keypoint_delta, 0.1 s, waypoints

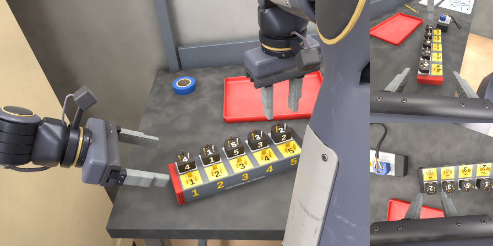R 111 376 462, 0 100 0, -97 0 -25, 37. L -119 393 385, 79 58 20, 25 0 -97, 87. Camera 489, -11 63 77, 99 17 0

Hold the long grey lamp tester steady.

R502511501498499497498499499 L509515503500501499501501499
